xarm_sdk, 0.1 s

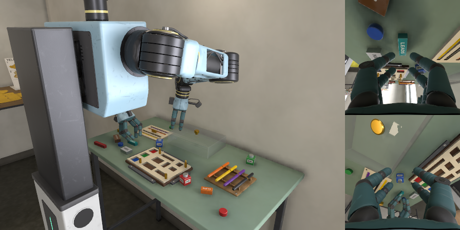R 441 65 122, -9 12 -99, -79 -61 0, 43, tips 19 -30 131, 19 30 131, -19 30 131, -19 -29 131. L 319 236 48, 4 -52 -85, 100 8 0, 29, tips 19 22 131, 19 -22 131, -19 -22 131, -19 22 131. Base. Camera -318 -652 557, 67 66 -35, 70 -71 0
right.set_servo_cartesian([441.3, 65.2, 122.0, -179.9, 8.6, -52.3])
right.set_gripper_position(327)
right.move_thumb(18.6, -29.6, 130.8)
right.move_index(18.6, 29.6, 131.0)
right.move_middle(-18.6, 29.6, 131.0)
right.move_ring(-18.6, -29.4, 131.2)
left.set_servo_cartesian([318.9, 236.3, 48.1, 179.9, 31.4, 94.6])
left.set_gripper_position(218)
left.move_thumb(18.6, 22.4, 131.3)
left.move_index(18.6, -22.5, 131.2)
left.move_middle(-18.6, -22.5, 131.2)
left.move_ring(-18.6, 22.5, 131.2)
base.move(0.0, 0.0, 0.0)

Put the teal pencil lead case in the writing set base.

right.set_servo_cartesian([441.4, 65.3, 122.0, -179.9, 8.6, -52.3])
right.set_gripper_position(329)
right.move_thumb(18.6, -29.1, 130.9)
right.move_index(18.6, 29.9, 131.0)
right.move_middle(-18.6, 29.9, 131.0)
right.move_ring(-18.6, -29.2, 131.0)
left.set_servo_cartesian([319.0, 236.9, 44.3, 179.9, 31.4, 94.6])
left.set_gripper_position(220)
left.move_thumb(18.5, 22.6, 131.3)
left.move_index(18.6, -22.2, 131.5)
left.move_middle(-18.6, -22.2, 131.5)
left.move_ring(-18.6, 22.2, 131.5)
